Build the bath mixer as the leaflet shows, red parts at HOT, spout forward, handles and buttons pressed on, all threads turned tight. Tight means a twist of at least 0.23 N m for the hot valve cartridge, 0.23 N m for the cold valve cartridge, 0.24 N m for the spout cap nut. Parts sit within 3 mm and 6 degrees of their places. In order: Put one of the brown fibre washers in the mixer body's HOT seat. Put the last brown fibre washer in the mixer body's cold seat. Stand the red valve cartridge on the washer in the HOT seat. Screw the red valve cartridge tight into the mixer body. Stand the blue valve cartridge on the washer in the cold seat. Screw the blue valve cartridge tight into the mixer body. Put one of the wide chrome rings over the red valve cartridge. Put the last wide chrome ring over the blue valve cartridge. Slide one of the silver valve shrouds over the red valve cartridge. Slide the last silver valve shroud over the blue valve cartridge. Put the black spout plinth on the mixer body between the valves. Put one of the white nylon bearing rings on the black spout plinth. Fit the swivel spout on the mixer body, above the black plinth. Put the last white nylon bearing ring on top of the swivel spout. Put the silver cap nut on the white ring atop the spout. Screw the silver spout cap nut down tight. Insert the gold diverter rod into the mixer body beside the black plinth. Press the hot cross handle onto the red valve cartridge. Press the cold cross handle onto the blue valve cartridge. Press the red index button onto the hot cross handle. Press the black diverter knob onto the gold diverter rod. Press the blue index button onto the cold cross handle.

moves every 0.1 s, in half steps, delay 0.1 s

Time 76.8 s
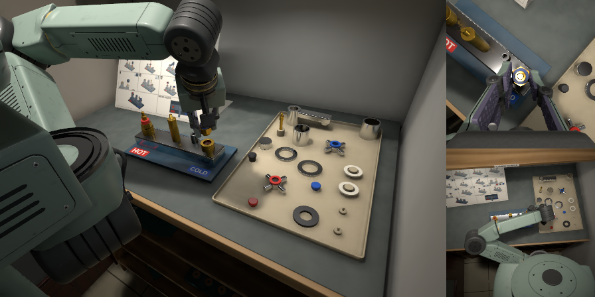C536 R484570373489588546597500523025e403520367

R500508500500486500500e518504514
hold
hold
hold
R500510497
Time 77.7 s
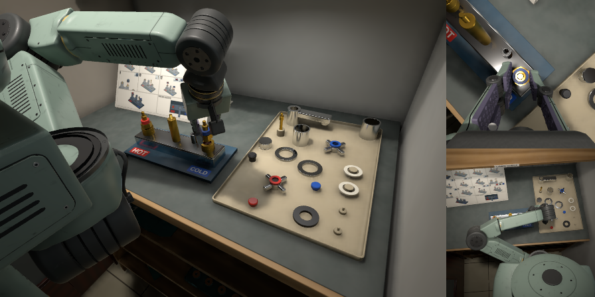C536 R484574372487588545596500529025e406521369

R500508500
R500506500
R500504500
hold
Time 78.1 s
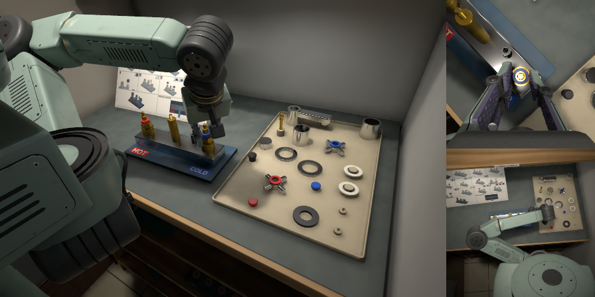C536 R484576373486588545596500529025e406521370

hold
R500504500500500500516
hold
hold
hold
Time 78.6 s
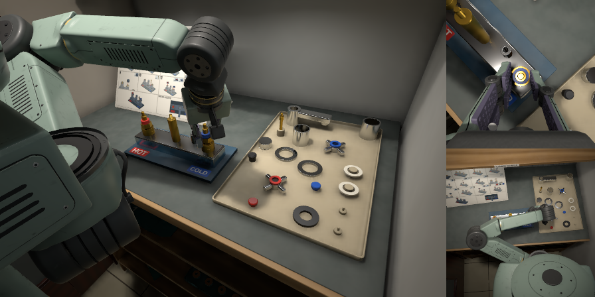C536 R484576373486588545596500529034e406521370

hold
hold
R500498500493500497500
R500498503481500494500
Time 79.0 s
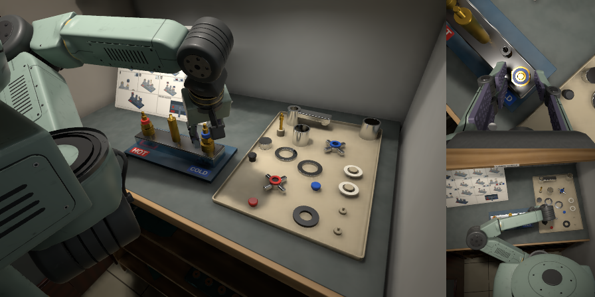C536 R484576372486588545596500529041e405522370

R499498506471500491500
R498498504469500491500
R500500503469500491500e474534499
R500502503469500491500e475516489
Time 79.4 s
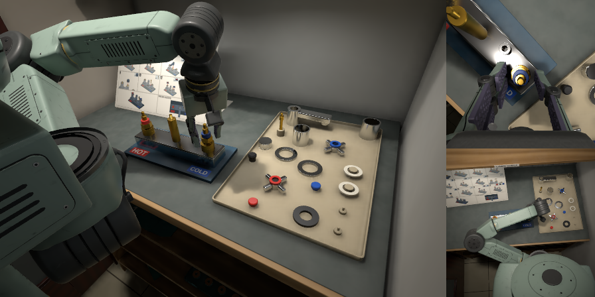C536 R484575373492596526596500529041e400530370

R498504504469500491500e476512488
R498504504467500489500
R498504504476476490500
R500502503488434494500
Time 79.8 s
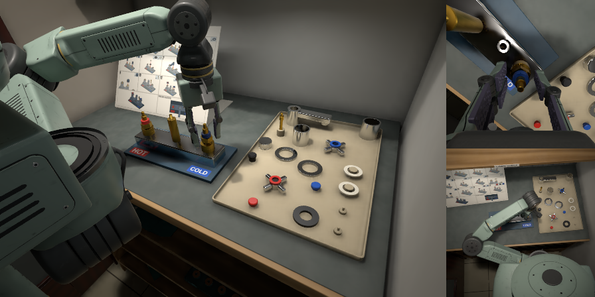C536 R484576374500600502595499531041e395534369

R500500500497404500500e495462479
R499500498501394502500
R500500500501394502500e498464480
R500500500500394500500e501492494
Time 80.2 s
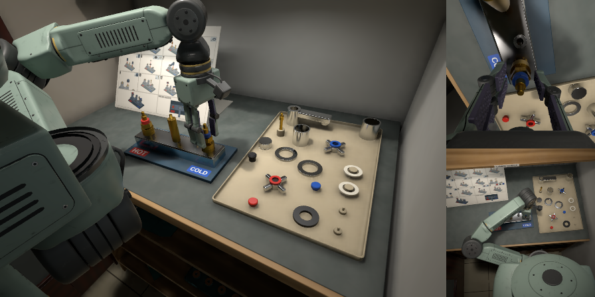C536 R484576374500600500554500584041e395526364

R500500500500392500500e500502500
R500500500502394499500e499498498
R500500500502392499500e501502502
R500500500500394500500e501500502
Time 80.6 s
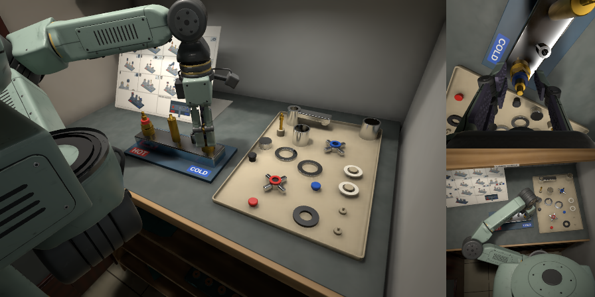C536 R484576374500600501478499598041e394526364

R500500500500394500500e502496499
R500500500500392500500e501502502
R500500500500392500500e500500500
R500500500500392500500e502498499
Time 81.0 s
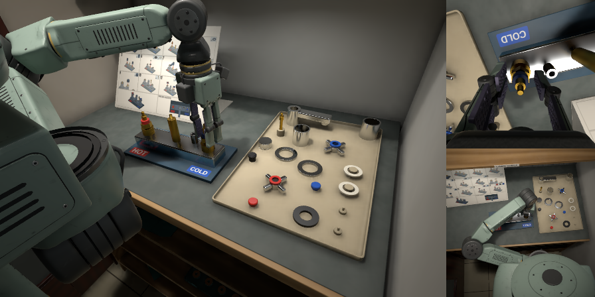C536 R484576374500600500416500554041e395526364

R500500500500394500500e501502502
R500500500500394500500e501502502
R500500500500418500500e501506504
R500500500500458500500
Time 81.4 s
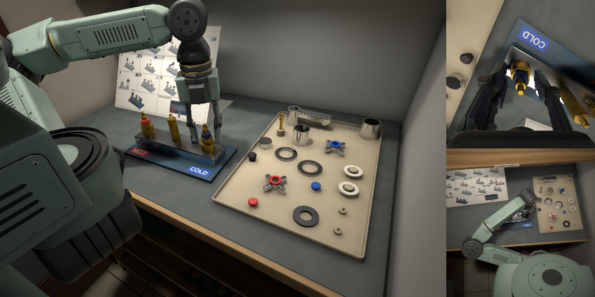C536 R484576374500600500402500480041e395526364

hold
hold
R500500500500500500476
hold
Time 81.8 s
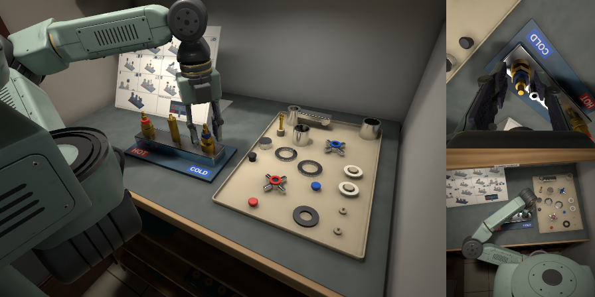C536 R484576374500600500405500470041e395526364

hold
hold
hold
hold
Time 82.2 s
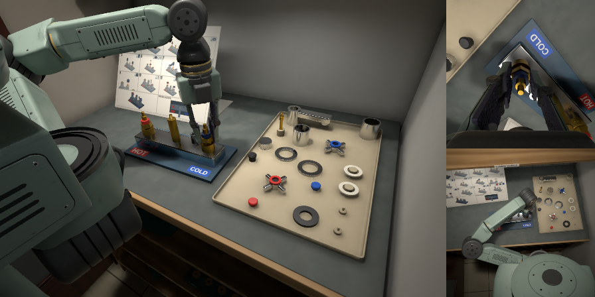C536 R484576374500600500405500470026e395526364

hold
hold
hold
hold
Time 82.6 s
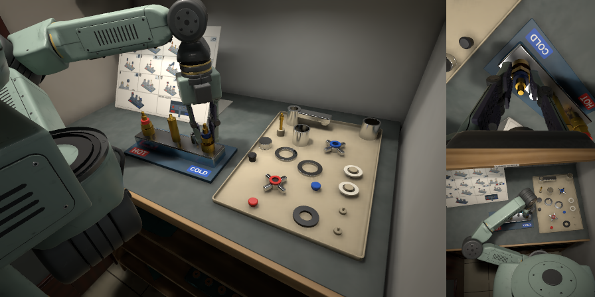C536 R484576374500600500405500470025e395526364

R500500500500544500500
R500500500500590500500e505554531
R500500500500608500500e506544525
R500500500500606500500e505524514
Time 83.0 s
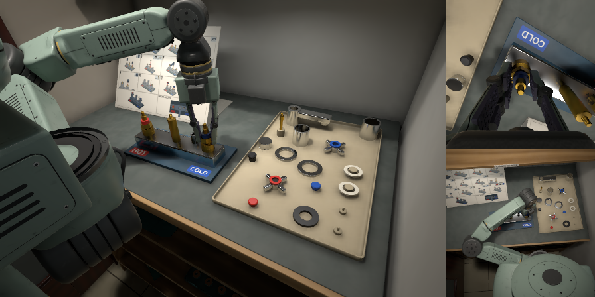C536 R484576374500600500402500520025e396533369

R500500500500610500500e500506503
R500500500500608500500e502506503
R500500500500610500500e500502500
R500500500500610500500e498496497
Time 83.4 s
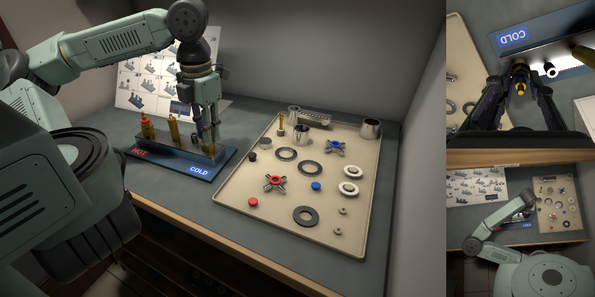C536 R484576374500600500447500585025e396535369

R498500501500606500500e499498498
R498500501500608500500e500502500
R498500501500610500500e500502500
R498500501500610500500e500500500
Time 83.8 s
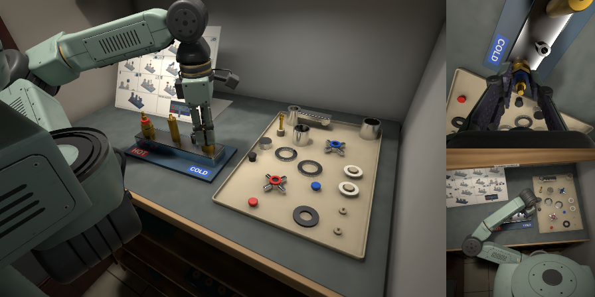C536 R484577374500600500522500598025e396535369

R498500501500610500500e499498498
R498500501500608500500e500496497
R500500503500610500500e502506503
R500500503500610500500e501502502
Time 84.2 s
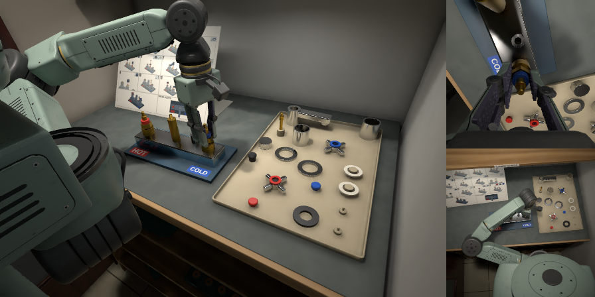C536 R484577374500600500586500552025e396535369

R500500503500608500500e500492497
R500500503500608500500e500500500
R500500503500610500500e500500500
R501500502500610500500e502504503
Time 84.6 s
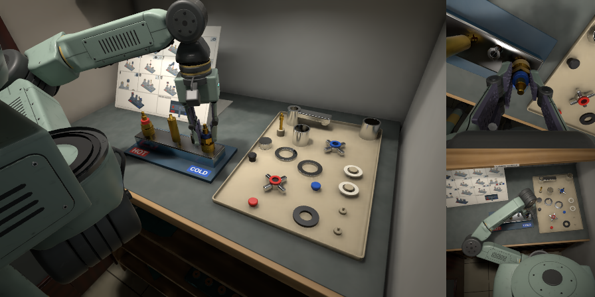C536 R484577374500600500597500476025e395535369

R501500502500610500500e502502503
R501500502500610500500e504514509
R501500502500610500500e505510506
R501500502500602500500e505520511
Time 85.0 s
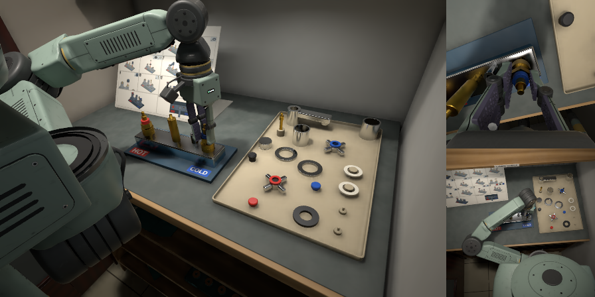C536 R484577374500600500550500413025e396537370

R501500502500564500500
R501500502500524500500
R501500502500504500500
hold
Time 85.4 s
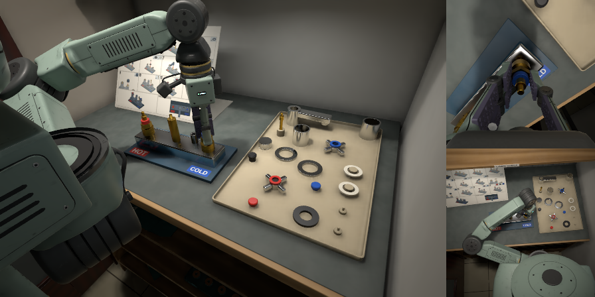C536 R484577374500600500523500403025e397540372

R501500502500500500510
hold
hold
hold
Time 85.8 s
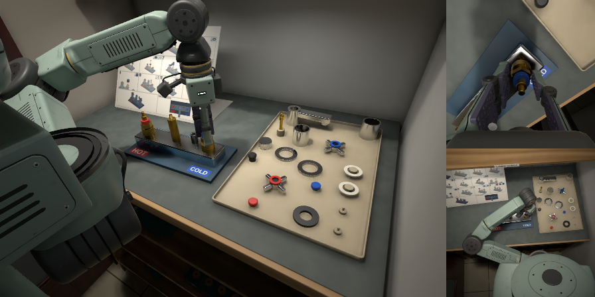C536 R484577374500600500523500403035e397540372

R500500500500492500500
R500500500500454500500
R499500498500414500500e489452474
R499498498500396500500
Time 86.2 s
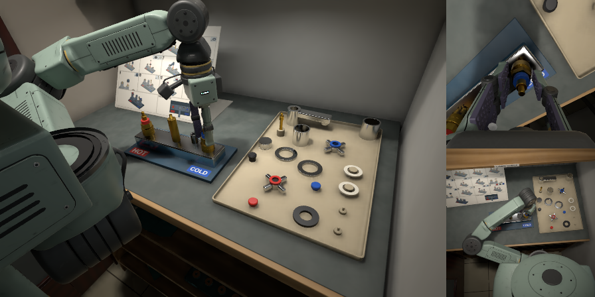C536 R484577374500600500552500414035e396535369

R500498500500388500500e490436463
R500500500500388500500e496458474
R500500500500388500500e498482487
R500500500500392500500e499500498
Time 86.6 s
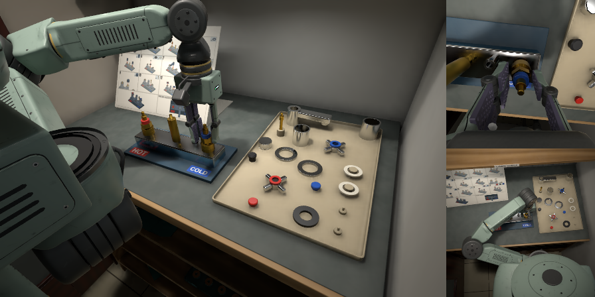C536 R484577374500600500598500478035e395526364

R500500500500390500500e498508504
R500500500500390500500e497500500
R500500500500392500500e498496497
R500500500500390500500e501502502
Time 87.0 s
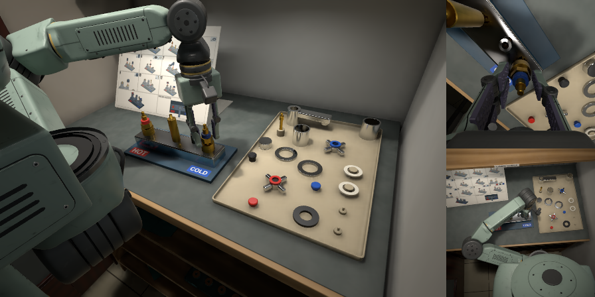C536 R484577374500600500583500555035e394526364

R500500500500390500500e499498498
R500500500500390500500e500494497
R500500500501390502500e501502502
R500500500500390500500e502510506
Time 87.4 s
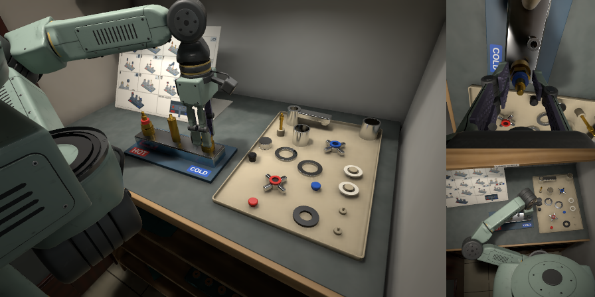C536 R484577374500600500518500598035e395526364

R500500500500388500500e499498498
R500500500500390500500e500494497
R500500500501392502500e502502503
R500500500500390500500e501506504
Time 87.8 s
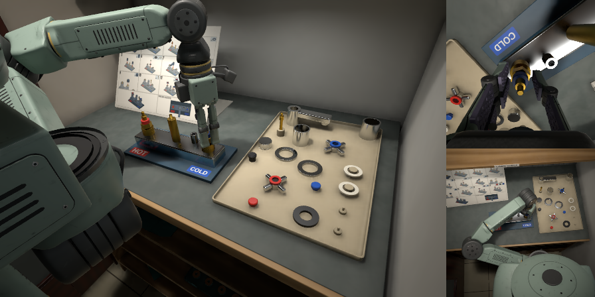C536 R484577374500600500441500581035e395526364

R500500500500390500500e501502502
R500500500500388500500e500500500
R500500500500390500500e502498499
R500500500500392500500e502498499
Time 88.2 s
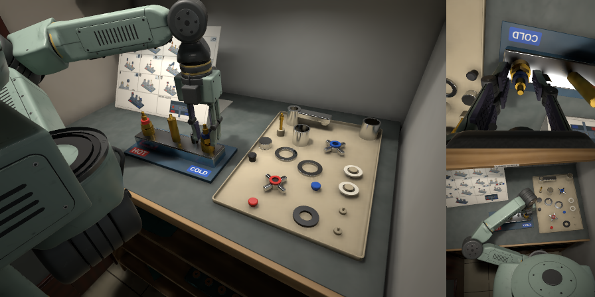C536 R484577374500600500401500514035e395526364

R500500500500390500500e502498499
R500500500500390500500e502498499
R500500500500398500500e501502502
R500500500500436500500e502504503
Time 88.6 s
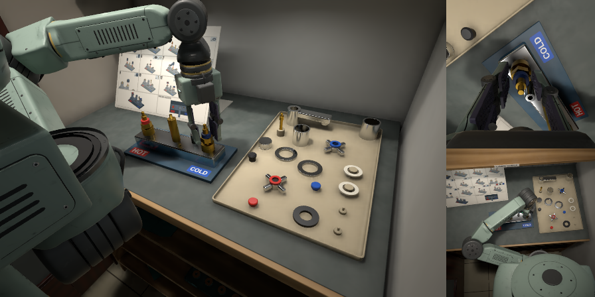C536 R484577374500600500420500440035e395526364

R500500500500474500500
hold
hold
R500500500500500500482
hold
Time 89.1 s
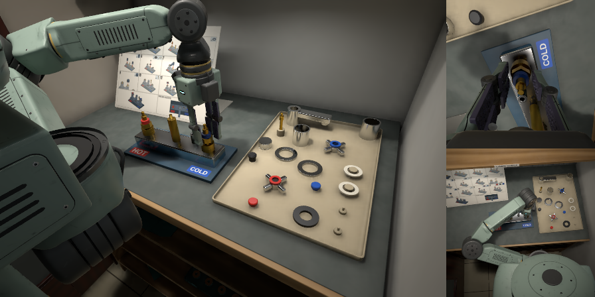C536 R484577374500600500427500431035e395526364

hold
hold
hold
hold
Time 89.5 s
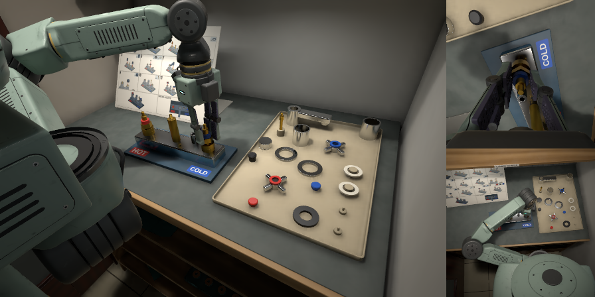C536 R484577374500600500428500431026e395526364

hold
hold
R500500500500508500500
R500500500500546500500
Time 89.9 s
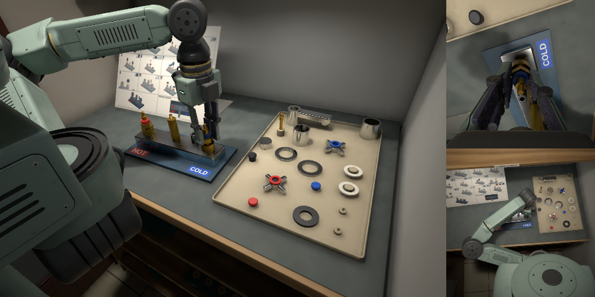C536 R484577374500600500427500431025e395526364

R500500500500586500500
R500500500500604500500
R500500500500610500500e506532518
R500500500500610500500e501508504
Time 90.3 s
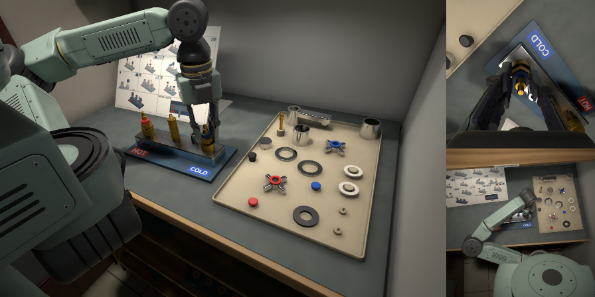C536 R484577374500600500401500486025e396535369

R500500500500610500500e499498498
R500500500500610500500e499496498
R500500500500610500500e496498498
R500500500500612500500e500506503
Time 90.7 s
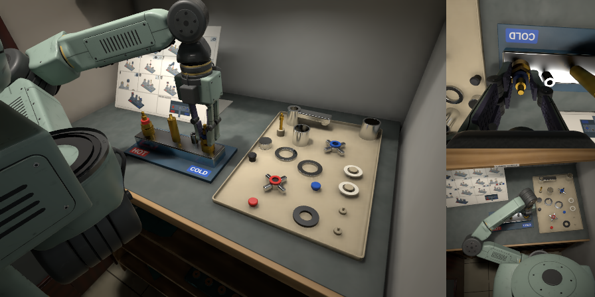C536 R484577374500600500420500561025e396534369

R500500500500612500500e501504502
R500500500500612500500e495496496
R498500501500610500500e497502500
R498500501500612500500e499500498
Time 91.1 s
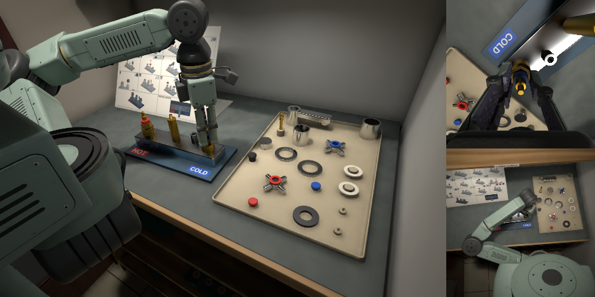C536 R484577374500600500489500599025e396535369

R498500501500612500500e498506501
R500500500500610500500e498504501
R500500500500608500500e498494497
R500500503500610500500e500500500
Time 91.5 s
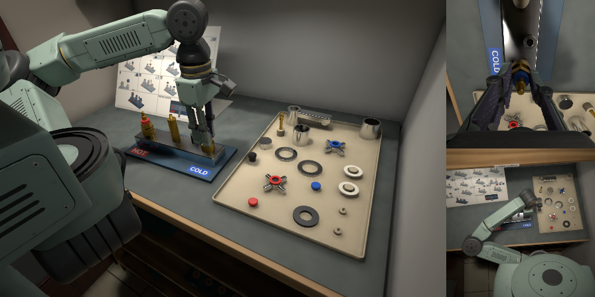C536 R484577374500600500564500577025e395535369

R500500503500612500500e501504502
R500500503500610500500e499494496
R501500502500612500500e500498500
R501500502500612500500e502502503
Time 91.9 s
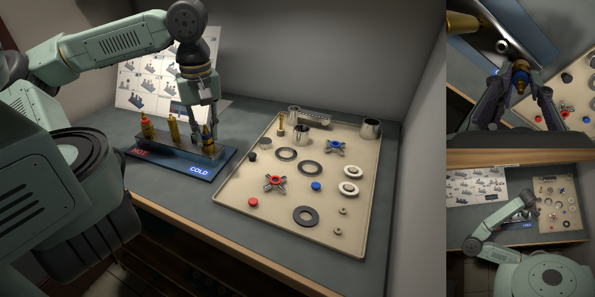C536 R484577374501600500600499507025e395535369

R501500502500610500500e501500502
R501500502500610500500e504508505
R501500502500608500500e501502502
R501500502500610500500e506512508
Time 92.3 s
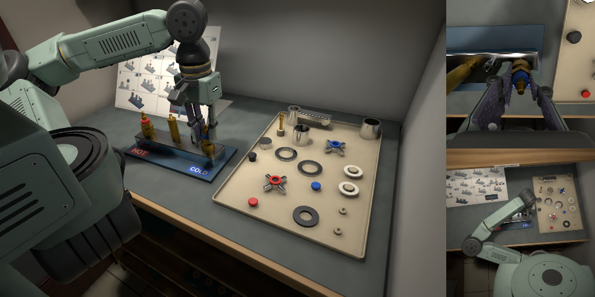C536 R484577374500600500574500433025e396536369

R501500502500604500500
R501500502500568500500
hold
hold
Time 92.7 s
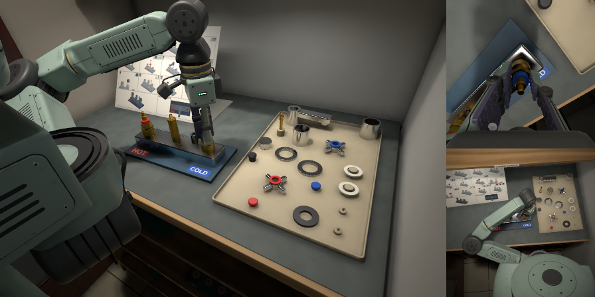C536 R484577374500600500524500403025e397541372

hold
R501500502500500500510
hold
hold
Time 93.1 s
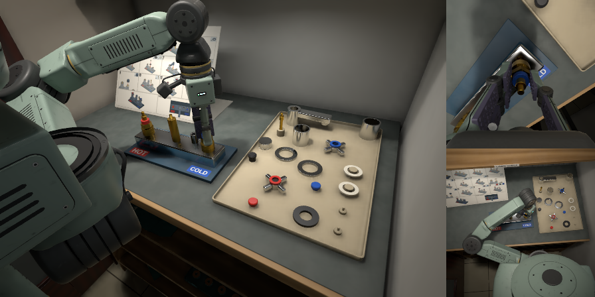C536 R484577374500600500523500403030e397541372

hold
hold
hold
R499500498500476500500
R499500498500432500500e489460478
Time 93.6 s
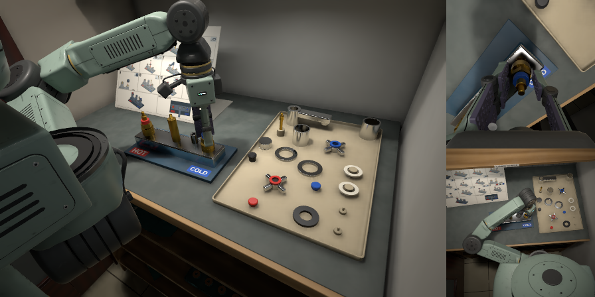C536 R484577374500600500525500403035e397540372

R500500500500402500500
R500500500500392500500
R500500500500390500500e493438463
R500498500500388500500e497458475
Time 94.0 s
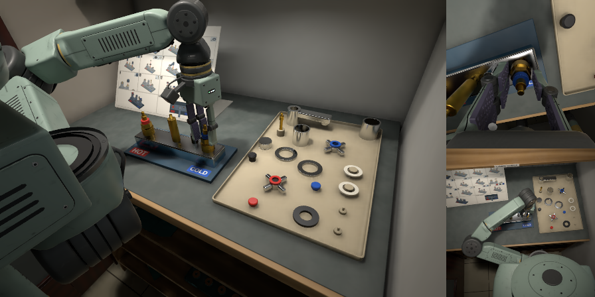C536 R484577374500600500581500442035e395528365

R500498500500388500500e499486491
R500500500500388500500e497502500
R500502500500388500500e500506503
R500500500500390500500e500500500
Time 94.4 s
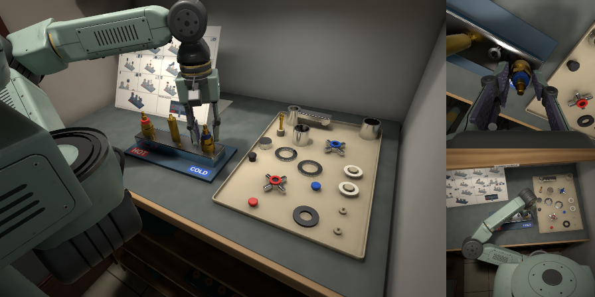C536 R484577374500600500598500520035e395527364

R500500500502392499500e500496497
R500500500500390500500e500502500
R500500500500390500500e500500500
R500500500500388500500e500496497
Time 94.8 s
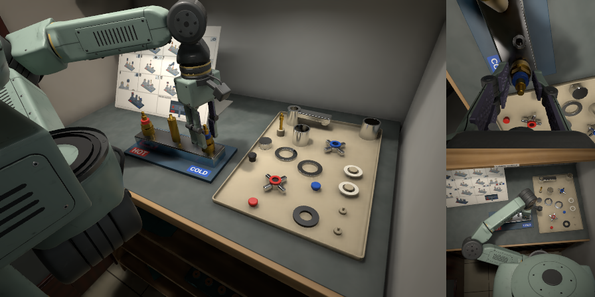C536 R484577374500600500554500584035e394526364

R500500500500392500500e500500500
R500500500500390500500e500510507
R500500500500388500500e500498500
R500500500500390500500e500496497
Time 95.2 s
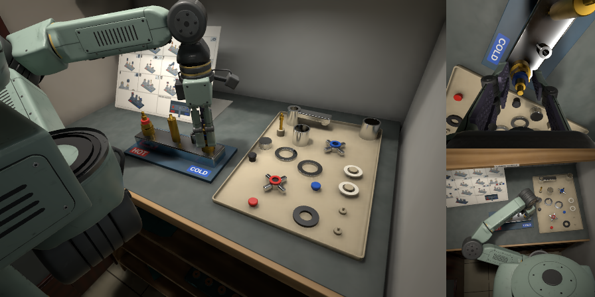C536 R484577374500600500478500597035e395526364

R500500500500388500500e501504502
R500500500500388500500e502496499
R500500500500388500500e500494497
R500500500501388502500e501504504
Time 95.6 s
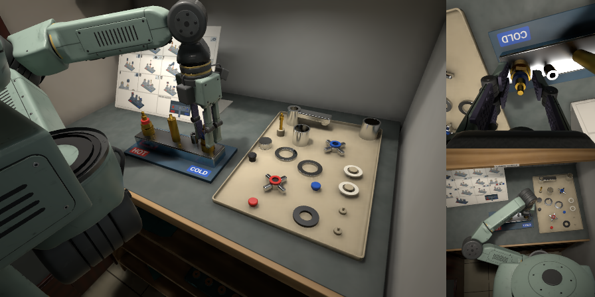C536 R484577374500600500414500551035e395525364

R500500500500390500500e502498499
R500500500500392500500e500496497
R500498500500392500500e500504503
R500500500500390500500e502508506
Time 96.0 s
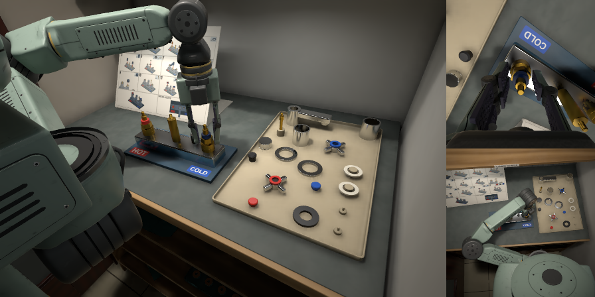C536 R484577374500600500404500473035e395526364

R500500500500414500500e501514509
R500500500500458500500
hold
hold
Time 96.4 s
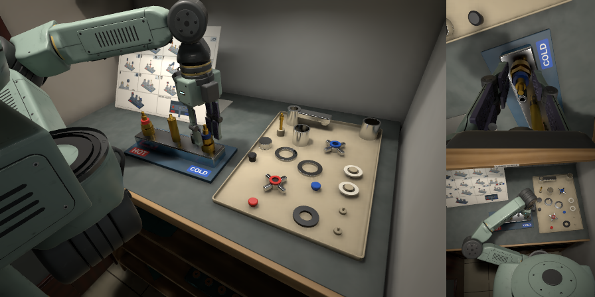C536 R484577374500600500428500431035e395528365

hold
R500500500500500500482
hold
hold
hold
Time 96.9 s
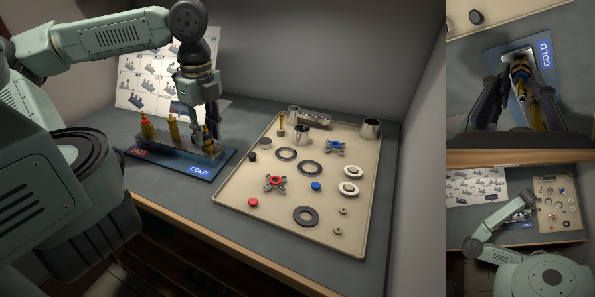C536 R484577374500600500428500431026e395528365

hold
hold
hold
hold
